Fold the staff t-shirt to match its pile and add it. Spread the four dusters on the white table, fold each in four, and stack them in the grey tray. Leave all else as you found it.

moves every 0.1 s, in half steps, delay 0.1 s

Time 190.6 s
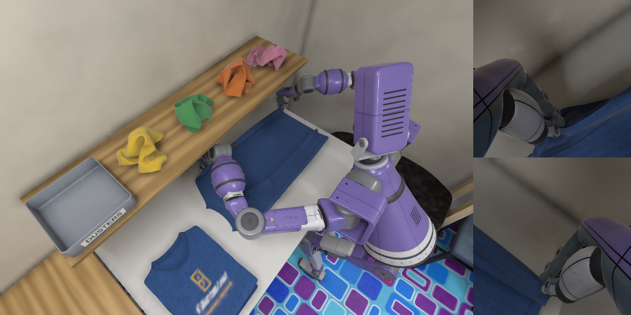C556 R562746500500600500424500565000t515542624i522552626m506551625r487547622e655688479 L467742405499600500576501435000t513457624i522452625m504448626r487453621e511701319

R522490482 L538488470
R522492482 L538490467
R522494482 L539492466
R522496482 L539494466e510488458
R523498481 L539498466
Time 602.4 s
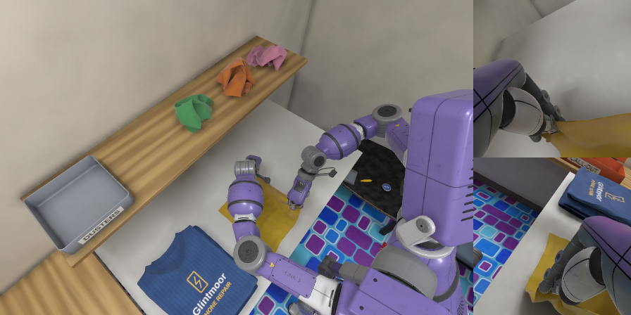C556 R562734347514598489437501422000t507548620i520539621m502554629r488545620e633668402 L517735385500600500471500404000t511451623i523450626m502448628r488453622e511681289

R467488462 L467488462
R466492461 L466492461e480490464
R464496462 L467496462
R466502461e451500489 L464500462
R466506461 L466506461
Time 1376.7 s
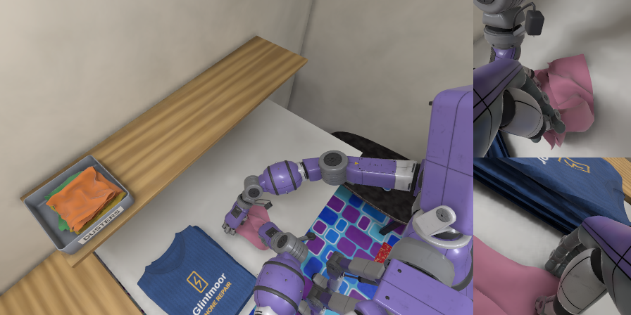C556 R501756334504600499429502430034t515522624i521571626m504571625r487572622e582683362 L532732315511599493555488417000t512446621i521458622m500444628r487453621e513665228

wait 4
R500502500
R500504500
R500506500
R500506500
R500506500
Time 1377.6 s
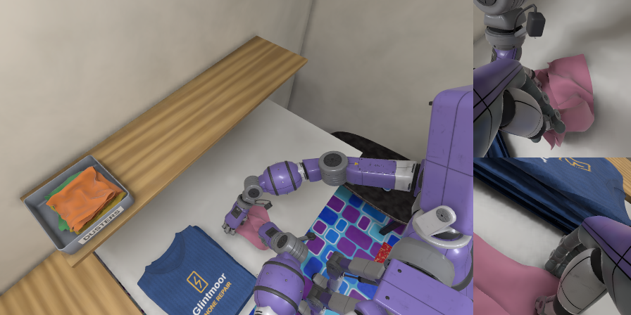C556 R501757334504600500429503430034t515522624i521571626m504571625r487572622e582683361 L532732315511599493555488417000t512446621i521458622m500444628r487453621e513665228

R500506500
hold
R500504500
R500506500t499500501
hold
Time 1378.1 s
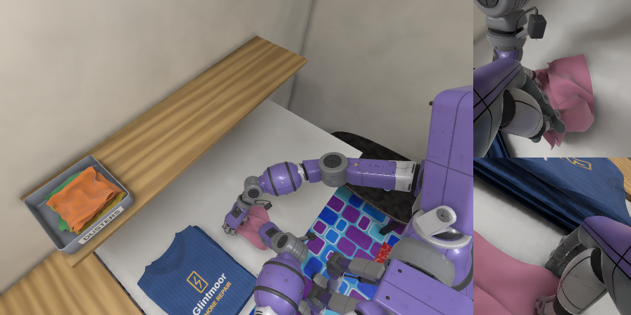C556 R500758334504600500429503430034t516522624i521571626m504571625r487572622e582683360 L532732315511599493555488417000t512446621i521458622m500444628r487453621e513665228

hold
hold
Rt499500500 L499500501
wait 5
Rt499505500i500495500m500496500r500496500
Rt499506500i500494500m500495500r500495500
Ri500494500m500495500r500495500
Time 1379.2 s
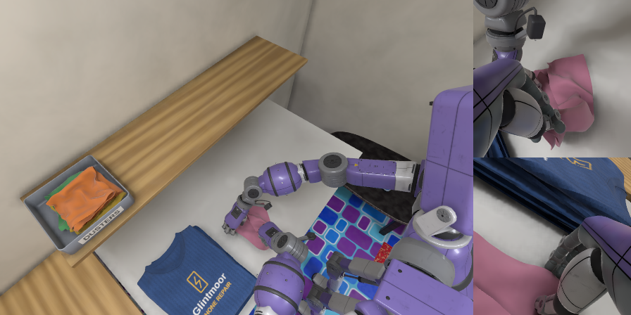C556 R500757334504600500429503430031t515523625i521569626m504569625r487570622e582683360 L532732315511599493555488417000t512446621i521458622m500444628r487453621e513665228

Rt500507500i500494500m500495500r500495500
Rt500507499i500494500m500495500r500495500
Rt500503499i500494500m500495500r500494500
R501506499i500494500m500494500r500494500
Ri500494500m500494500r500494500
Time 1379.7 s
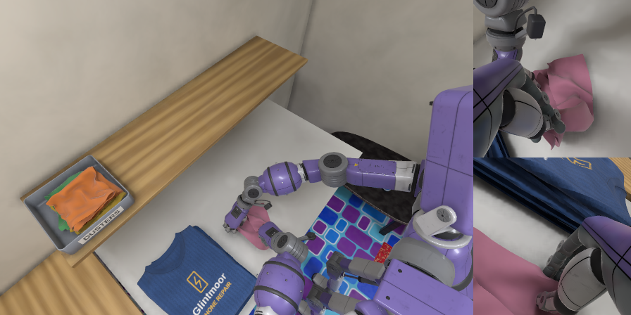C556 R500757334504600500429503430019t515527625i521559626m504561626r487561622e582683360 L532732315511599493555488417000t512446621i521458622m500444628r487453621e513665228

Rt500501500i500493500m500494500r500494500
R500504500499500501500i500493499m500494499r500494500
R500506500i500493499m500493499r500494500
Ri500494499m500494500r500494500
Rm500494500r500494500
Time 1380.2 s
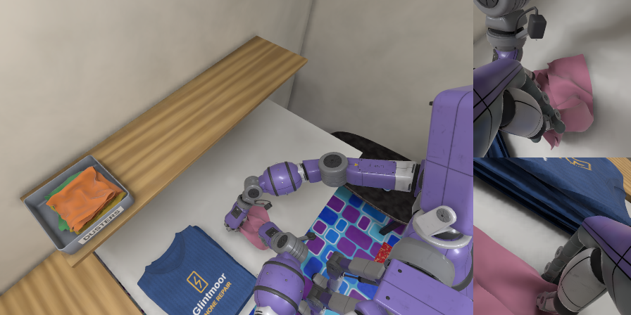C556 R500757334504600499429502430010t515526625i521550625m504552626r487552622e582683360 L532732315511599493555488417000t512446621i521458622m500444628r487453621e513665228

Rt500506499i499498499m501499499
Rt502524493i498490496m501494496
Rt504539484i498483491m501490494
Rt506545477i498479487m501487493
hold
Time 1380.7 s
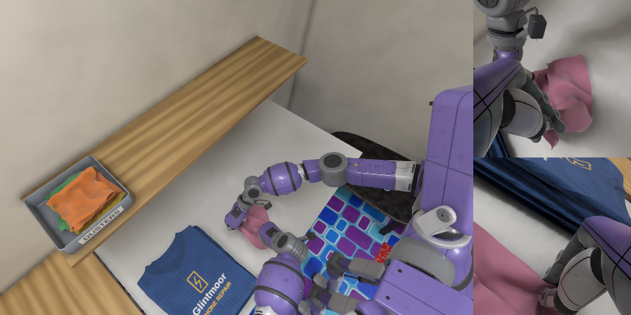C556 R500757334504600499429502430000t515531624i520545624m503547624r487547622e582683360 L532732315511599493555488417000t512446621i521458622m500444628r487453621e513665228

Rt505543477i497477486
R501506499i497476486m501490495
hold
Rm501489494
Rt505542477
hold
Rm501489494
hold
hold
R501508501
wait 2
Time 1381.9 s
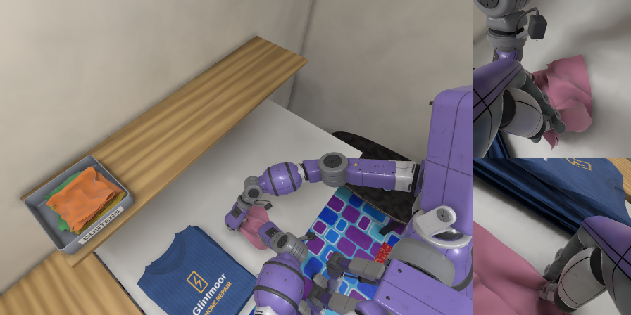C556 R500758334504600499429502430000t516535624i521547625m504545624r487547622e582684360 L532732315511599493555488417000t512446620i521458622m500444628r487453621e513665228

R501506499
hold
hold
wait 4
R501498501
R503494503
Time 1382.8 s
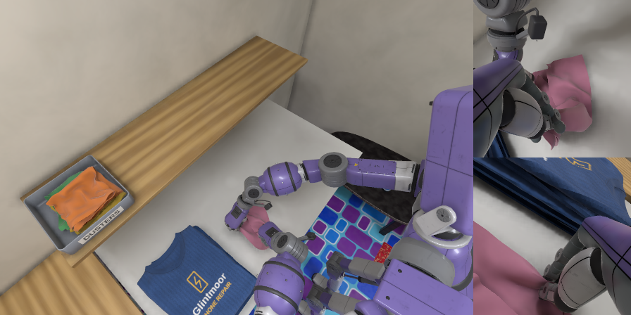C556 R500757334504600499429502430000t516535624i521547625m504545624r487547622e582684360 L532732315511599493555488417000t512446620i521459622m500444628r487453621e513665228

R503484503
R503476503
R503470503
R504472504
R504472504
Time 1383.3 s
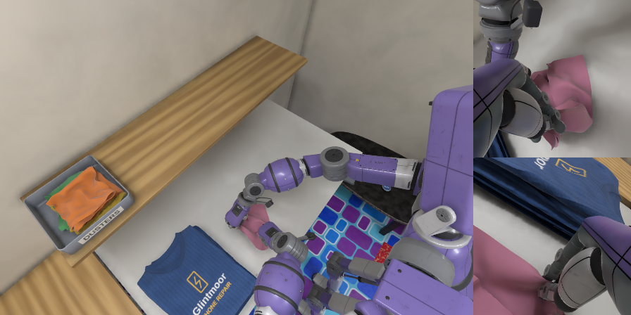C556 R501752335504600499429502430000t516535624i521547625m504545624r487547622e583681365 L532732315511599493555488417000t512446620i521459622m500444628r487453621e513665228

R504472502
R503476503
R501484501
R501490501
R500496500
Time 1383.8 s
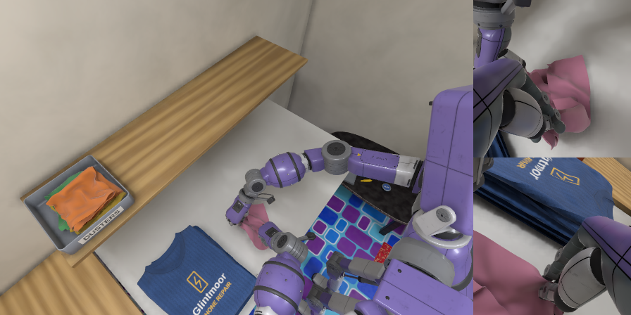C556 R502747336504600499429502430000t516535624i521547625m504545624r487547622e585678369 L532732315511599493555488417000t512446620i521459622m500444628r487453621e513665228

hold
hold
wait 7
R501490510500506500500 L493492496501502501500
R504478521499512501500 L483482491504504502500
R506462536497518503500 L471468487507504502500
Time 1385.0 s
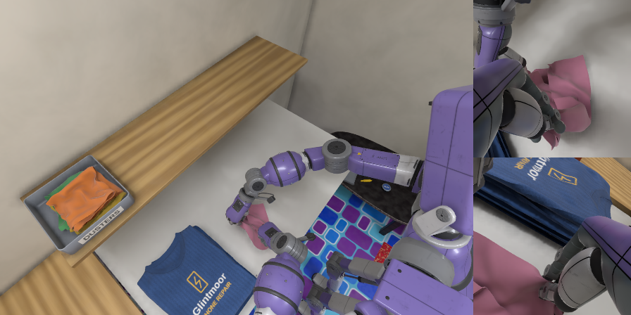C556 R502745337504600499427502432000t516535624i521547625m504545624r487547622e585677370 L531731314511599493554488417000t512445620i521459622m500444628r487453621e513665227

R507454543496524501500e524462552 L464462485507506502500
R507448548496526501500 L464458488507506502500
R509448550496528501500 L462458492508506503500
R510450548497528503500 L463460499508506503500
R510450548497526503500 L466462505508506503500
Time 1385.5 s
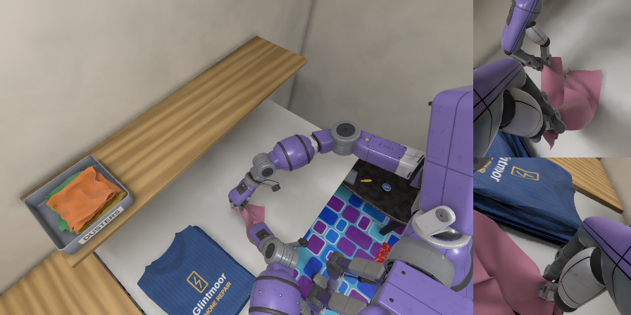C556 R504733348501600496414499450000t516535624i521548625m504545624r487547622e592668383 L522721312509600500550495413000t512445620i521459622m500444628r487453621e517659217

R511450550497526503500 L469460511508506503500
R513450551496528504500 L471460516508502503500
R514450550497528506500e536454535 L473460523507498504500
R514450550498528507500 L475462529508496506500
R513448551498528507500 L474462536508494506500
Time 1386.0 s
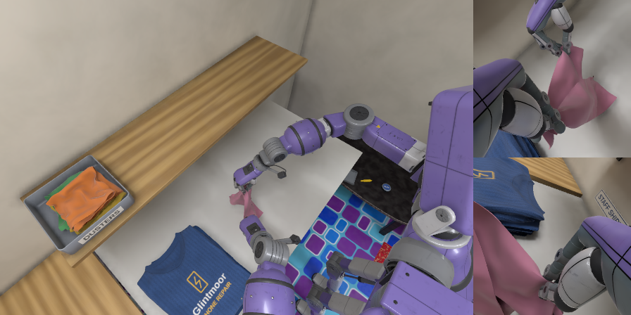C556 R507720361495600494404494472000t516536624i521548625m504545624r487547622e600658393 L514711316506600506548503412000t512445620i521459622m500444628r487453621e518657216

R513450551498528507500 L474464539508492506500
R513450551498528507500 L472464543508492506500e482490534
R514450553500528508500 L471462547508494506500
R517452550498528510500 L472464549508494506500
R519452551497528508500 L473466550508494506500
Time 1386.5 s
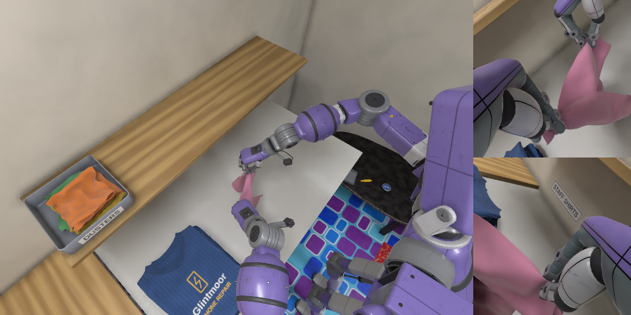C556 R510707374486599495401486497000t516536624i521548625m504545624r487547622e610649399 L507701327500599514552512416000t512445620i521459622m500444628r487453621e514655223

R520454550498528507500 L473466550510492507500
R520456547500528508500 L473466550508492509500
R523458544500530508500 L473468550507492507500
R526460545501530507500e536484512 L476468550507492507500
R527464543504528507500e531484509 L479470550507490507500
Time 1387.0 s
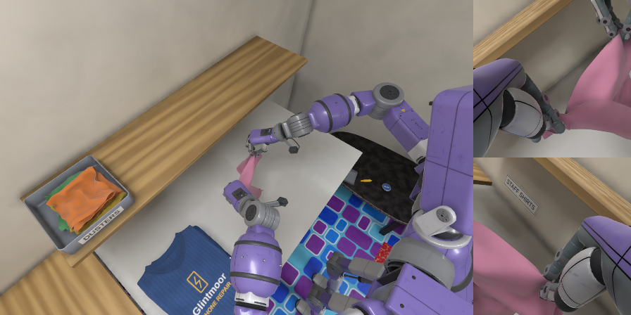C556 R515695387478598498405479523000t516536623i521548625m504545625r487547622e621646403 L500692340493598520557521421000t512445620i521459622m500444628r487453621e510654234

R526466542505528509500e534490509 L482472550508488509500
R527464543505528509500e532490508 L483472555508488509500
R530466543504528507500t506541477e528490506 L483474558507490507500
R530468543504528507500e528494506 L483476558507490507500
R529472539504528507500e524494505 L486476555507490507500
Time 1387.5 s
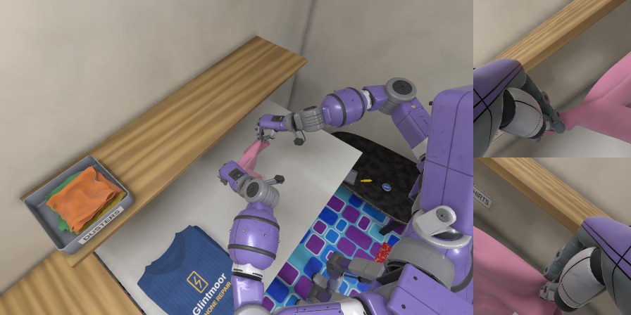C556 R523686398472596509415471545000t515536623i521548625m504545625r487547622e629642405 L495685355485596526563529428000t512445620i521459622m500444628r487453621e507653248

R525476532506524506500 L489480546506490506500
R519484523504516504500 L492488532504492504500
R510490513503508503500 L495494518
hold
hold
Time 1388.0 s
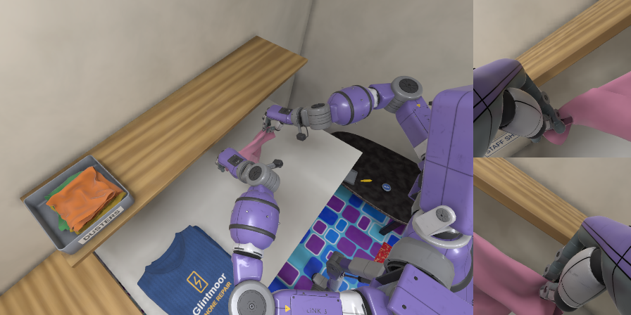C556 R527681405469594516424466556000t515536623i521548625m504545625r487547622e633642406 L492681364480594528566534433000t512445620i521458622m500444628r487453621e506653259

hold
hold
L500500500
hold
hold
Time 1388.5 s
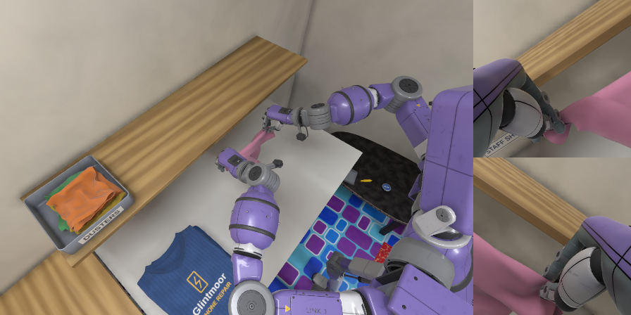C556 R527681405469594516424466556000t515536623i521548625m504545625r487547622e633642406 L492681364480594528566534433000t512445620i521458622m500444628r487453621e506653259

hold
hold
hold
hold
hold
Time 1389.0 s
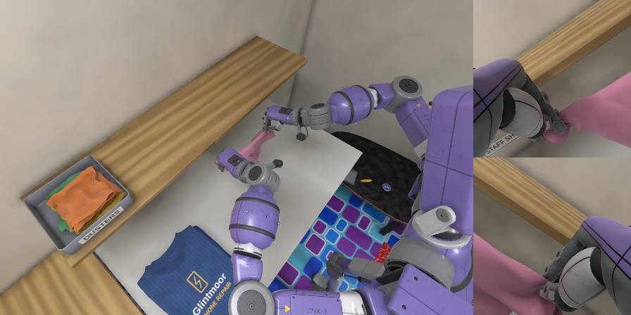C556 R527681405469594516424466556000t515536623i521548625m504545625r487547622e633642406 L492681364480594528566534433000t512445620i521458622m500444628r487453621e506653259

hold
hold
hold
hold
hold
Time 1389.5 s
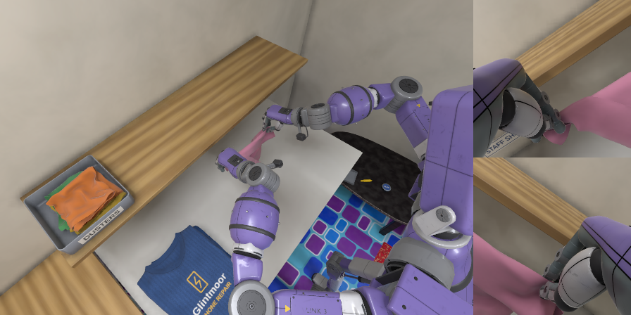C556 R527681405469594516424466556000t515536623i521548625m504545625r487547622e633642406 L492681364480594528566534433000t512445620i521458622m500444628r487453621e506653259

hold
hold
hold
hold
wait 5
R497512503 L496510504e500496503
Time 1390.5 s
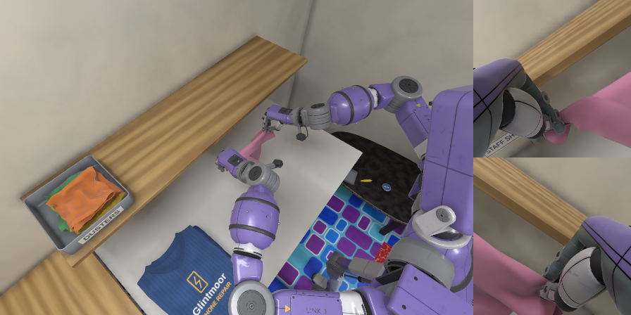C556 R527681405469594516424466556000t515536623i521548625m504545625r487547622e633642406 L492681364480594528566534433000t512445620i521458622m500444628r487453621e506653259

R493524507500502500500 L493522510
R491538508499502499500 L493536513500498500500
R493544507 L496546510
R500550500499500499500 L503550503497498500500
R509548495499500499500e501516501 L509546495
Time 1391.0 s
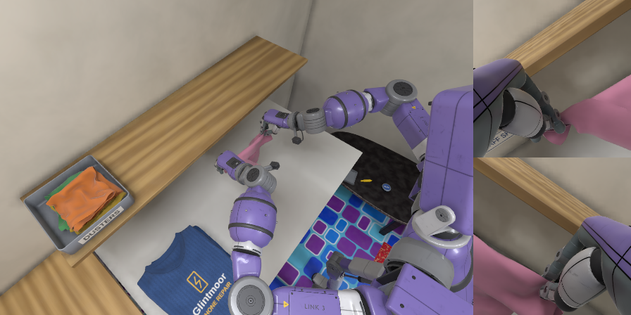C556 R526689406470594516425467556000t515536623i521548625m504545625r487547622e632645406 L491689366480594528567534433000t512445620i521458622m500444628r487453621e507655261

R519542485497500497500 L517540486497500497500
R526538478496500496500 L523540478496500496500
R529536475494500494500 L527536477494500494500
R529536475495500491500 L529536475493500493500
R529532475493500490500 L530532474492500491500
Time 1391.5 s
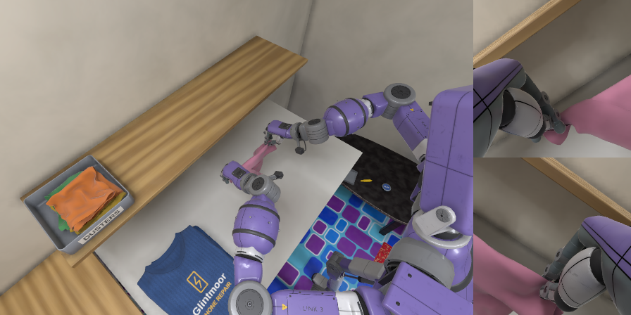C556 R531700402474596513423471557000t515536623i521548625m504545625r487547622e634649407 L497700361483596524568529432000t512445620i521458622m500444628r487453621e507660259

R530530474493500490500 L530532474492500491500e500502489
R532530473495500491500 L532532473493500493500e500502489
R532532473495500491500 L530530474494502494500
R530532474494498494500 L530532474494502494500
R530532474496498496500e513508502 L530532474493502496500
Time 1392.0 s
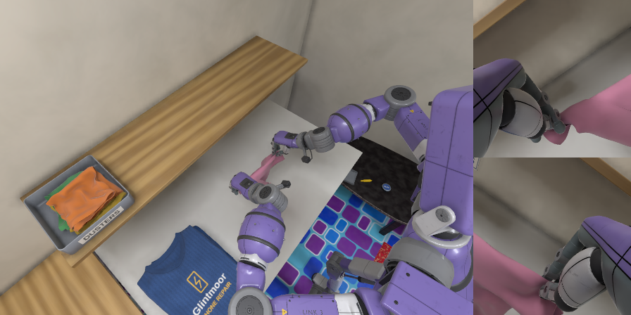C556 R540708394481598508421480559000t515536623i521548625m504545625r487547622e636652408 L505708354489598518569521431000t512445620i521458622m500444628r487453621e507662255

R530534474496496496500 L530534474494504497500
R530532474497496494500 L530532474496504496500
R530532474497496494500 L530532474496504496500
R530532474 L530534474
R532534475497498497500 L530534474497502497500
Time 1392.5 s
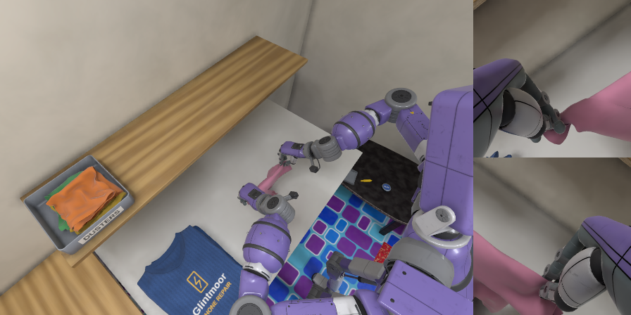C556 R547717387485599505419485556000t515536623i521548625m504545625r487547622e639655408 L513717347493599515567516428000t512445620i521458622m500444628r487453621e508666251

R532534475496498496500 L530534474496502496500
R529534475496496496500e508510500 L529534475496504496500e505506487
R528534474496496496500 L529534475496504496500
R530534474497496497500 L530534474497504497500
R530536474500496497500 L529536472499504499500
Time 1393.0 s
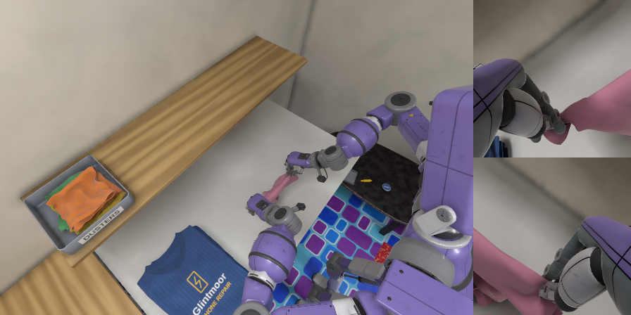C556 R555725381488599501417489555000t515536623i521548625m504545625r487547622e642659408 L520725341496599512566511426000t512445620i521458622m500444628r487453621e509669248

R530536474500496500500 L530536474500504500500
R530534474501496501500 L530534474501504501500
R532534475503496503500 L530534474503504503500
R530536474501496504500 L528536474503504503500
R530538474501496504500e513524496 L529538475503504503500
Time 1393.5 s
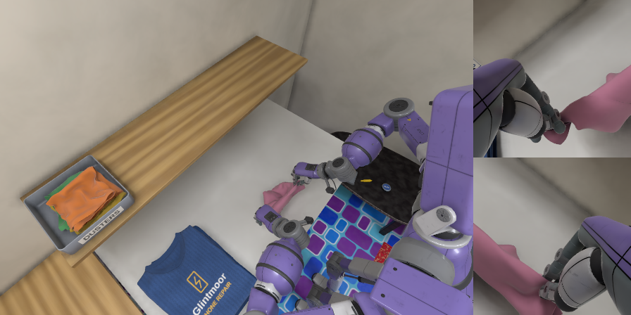C556 R563734374487599502415487551000t515536623i521548625m504545625r487547622e646665407 L528734334495599513563513424000t512445620i521458622m500444628r487453621e511674243

R529536475501496504500 L529536475503504503500
R529536475503496503500 L530536474504504502500e510518485
R530536477503496503500 L529536475504504502500
R530536477 L529538475
R529538475 L528538474501502501500
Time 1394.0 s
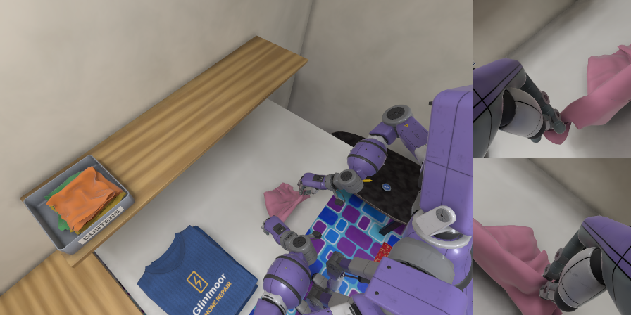C556 R571744368483599503414484548000t515536623i521548625m504545625r487547622e649672406 L536744328494598516560517422000t512445620i521458622m500444628r487453621e514680239

R527538477 L526538475
R526536478e503524492 L525536477
R522530482e502518493 L522530482
R516522488e500514494 L516522488
R507512493 L507514493
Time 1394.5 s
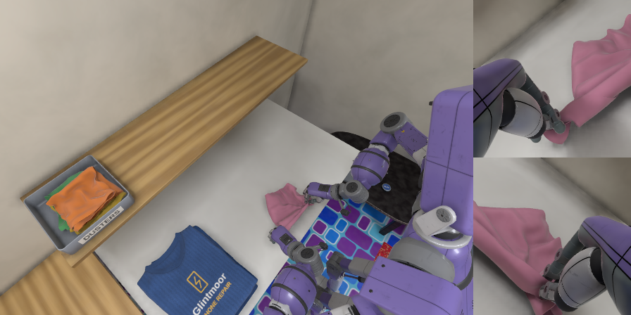C556 R577752362483599503414484548000t515536623i521548625m504546625r487547622e651679403 L542752322494598517560517422000t512445620i521458622m500444628r487453621e517686236

R503504497
L500500500
hold
Rt505540479 Lt508470481i497517490
Rt504530486i498485492m500497496r500505500 Lt507483489i499508495m504512492r500494501
Rt501506497i499505499m500512500r500511500 Lt504509501i501489502m503498497r499485501
Rt500489501i500518501m500521501r500518500 Lt504524504i501474504m503488498r500482501
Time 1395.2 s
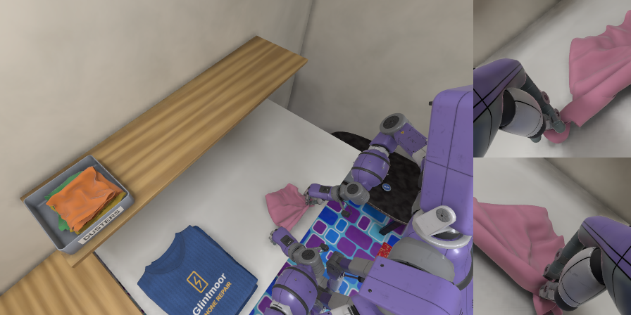C556 R578753361483599503414484548000t515537624i521549625m504546625r487548622e651680403 L543754321494598517560517422000t512445620i521457623m500444628r487452621e518687235

Rt500485501i500520500m501518500r500520501 Lt504531505i501475503m503486498r500482500
Rt500483502i500517500m500515501r500512500 Lt504538506i501476504m503488498r501490499
Rt500493500i500507499m500506500 Lt502520502i500489501m501495499
Rt500499500i500501500 Lt500505500m501500500
Ri500498500 Lt499497500m500502500r500499500
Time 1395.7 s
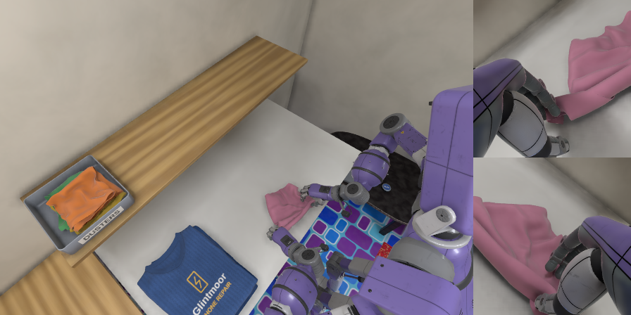C556 R578753361483599503414484548032t515523624i521571625m504570625r487569622e651680403 L543754321494598517560517422034t516479624i521432625m504428625r488431621e518687235

L500500497
R503502500i500499500
R503500500 L500500497
R504498502 L500498497
R504498502 L499498496
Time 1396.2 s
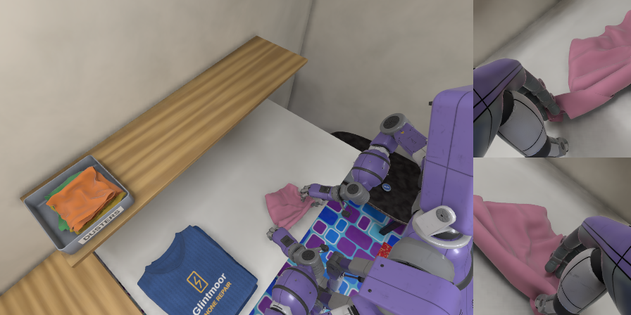C556 R578753361483599503414484548030t515524624i521569625m504570625r487569622e651680403 L543754321494598517560517422031t515476624i521431626m504430625r488430621e518687235

R504498502 L499498496
R504496502 L500496494
R506492503 L500492494
R506490503 L497490494499500499500
R504488504499498499500 L494488494496500498500
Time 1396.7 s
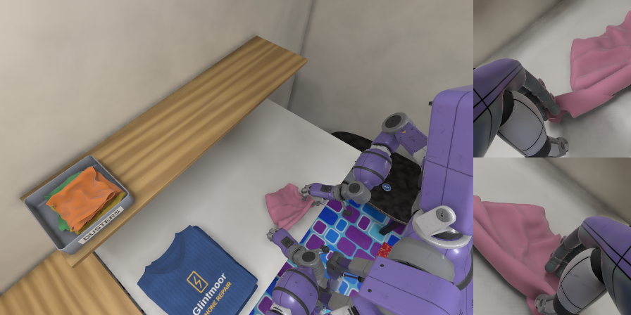C556 R579752362483599503414484548030t515524624i521569625m504570625r487569622e653680403 L543753320494598517559517421031t515476624i521431626m504430625r488430621e518686233

R503484509497498494500 L492484494494500497500
R504478513495500491500 L489478494493500496500
R505470517495500489500 L485470493490500493500
R508464523495500489500 L479464490489500491500e485454490
R511462531493500487500 L471462487489502491500
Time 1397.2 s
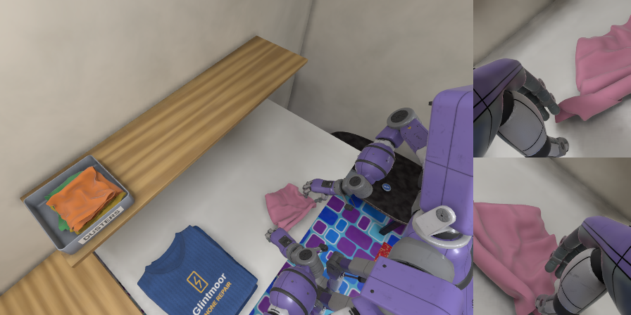C556 R581748364489599500413490548030t515524624i521569625m504570625r487569622e656674405 L540748318497599511560511421031t515476624i521430626m504430625r488430621e516681232

R510464534493500487500 L469464485489502491500
R507476521 L479476490
L490488496497500497500
hold
hold
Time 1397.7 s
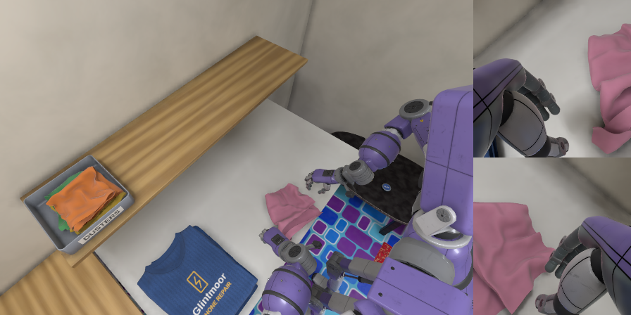C556 R583740370496600496412499548030t515524624i521569625m504570625r487569622e661666406 L535741315503600504560502420031t515476624i521430626m504430625r488430621e515672228

hold
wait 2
R506500506499500499500e506492500 L504496513500506500500
R512500510497502497500e514486500 L508490528500514500500
R519498517497504497500 L512482547500524500500
R525498520497506497500 L517480558499532499500
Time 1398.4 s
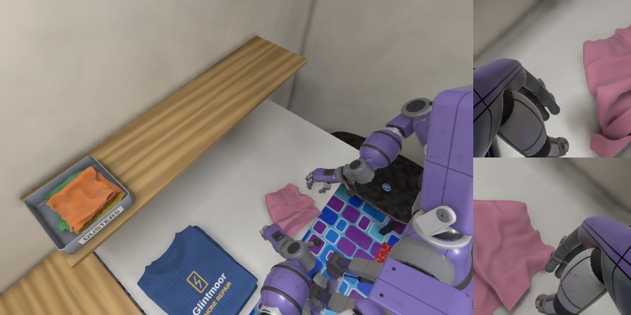C556 R585740371497600495413500549030t515524624i521569625m504570625r487569622e662664406 L536739318503600504554501416031t515476624i521430626m504430625r488430621e514672230

R526500522496506496500 L520482564499536499500
R526500522497508494500 L522484567500536500500
R524500519497508494500 L522486567500534500500e483488566
R522498518499506496500 L525490567500536500500e485486572
R521500516497506497500 L525494567499536499500e490486570
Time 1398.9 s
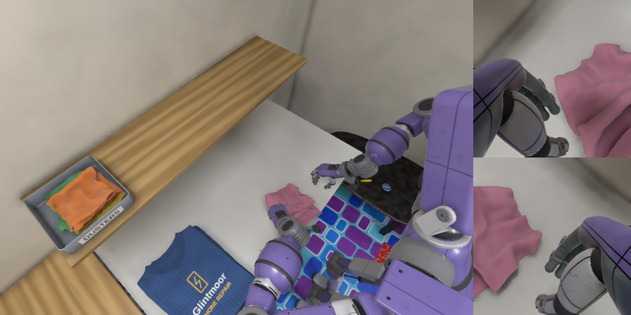C556 R591740376501600493416505554030t515524624i521569625m504570625r487569622e671662404 L541735335504600502526500403031t515476624i521430626m504430625r488430621e509670245

R521500516497506497500 L528498570499536499500e494488575
R519500517499508496500 L529500569500534500500e497488575
R518500516499506496500 L532506569500534500500e502490581
R518500513499506499500 L534510570499534501500e506492582
R517502512499506499500 L535514572500534503500e513492587
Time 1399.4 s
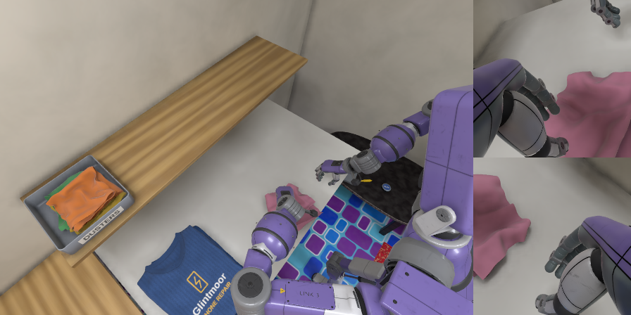C556 R596740381504600491419508558030t515524624i521569625m504570625r487569622e677660402 L549736353505600499494499400031t515476624i521430626m504430625r488430621e508666265

R517502512499506499500 L538520575501536501500e520492591
R515502513499506499500 L539522576500534500500
R514502512499506499500 L541528575499534501500
R512502510499506499500 L542530573499534501500
R510500507499506499500 L534526562501528501500
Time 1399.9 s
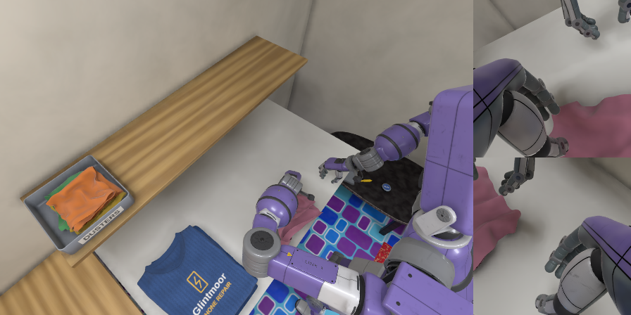C556 R600741384504599490423510563030t515524624i521569625m504570625r487569622e681659400 L559742372502600496464497407031t515476624i521430626m504430625r488430621e514665289

R507500504 L527522546501520501500
L514512523500510500500
L504504507500504500500
hold
hold
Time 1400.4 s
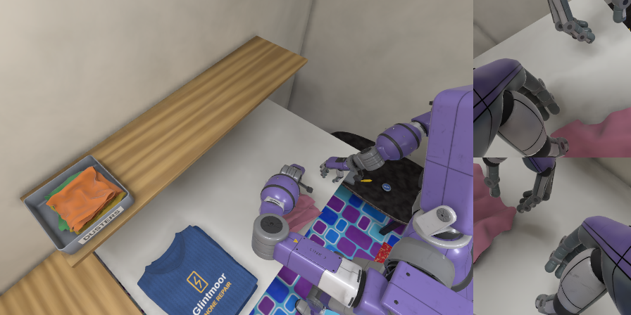C556 R602741384504599489424510564030t515524624i521569625m504570625r487569622e683659400 L564745380502600496452497412031t515476624i521430626m504430625r488430621e521668299

L500504500500498500500
L499512501500496500500
L499520501501494499500
L497524503501494499500
L497524503500494500500e504508504
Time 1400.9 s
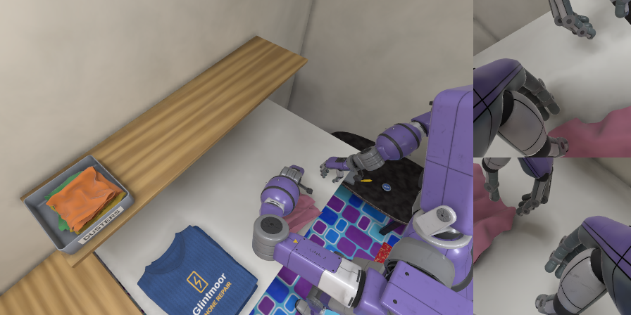C556 R602741384504599489424510564030t515524624i521569625m504570625r487569622e683659400 L564748380502600496455498411031t515476624i521430626m504430625r488430621e522670299

L497526503501494501500e504508504
L497526503503492500500
L497524503501492499500
L499522501500494500500
L499514501500496500500
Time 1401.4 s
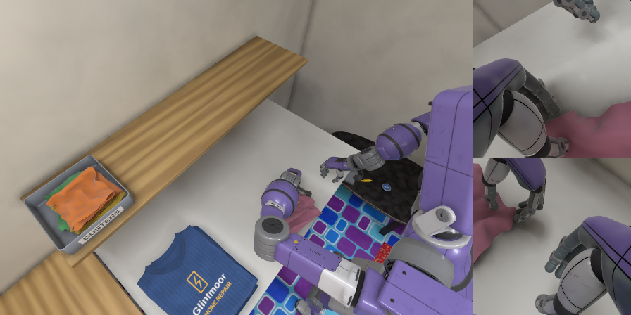C556 R601741384504599489424510564030t515524624i521569625m504570625r487569622e683659399 L563754381503600497460499408031t515476624i521430626m504430625r488430621e523673300

L499508501
hold
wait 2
L500502500
L500506500
L501508499
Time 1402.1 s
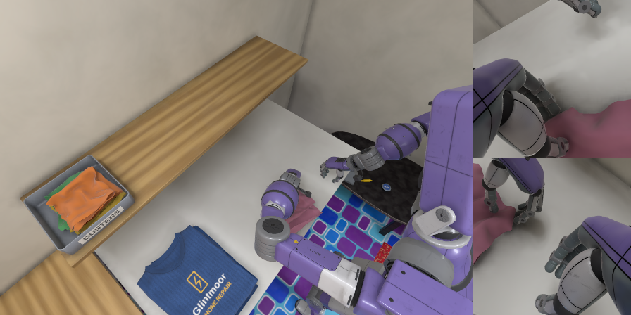C556 R601741384504599489424510564030t515524624i521569625m504570625r487569622e683659400 L563756381503600497462499408031t515476624i521430626m504430625r488430621e523675300

L501508499
L500508500
L500510500
L500510500
L499512499
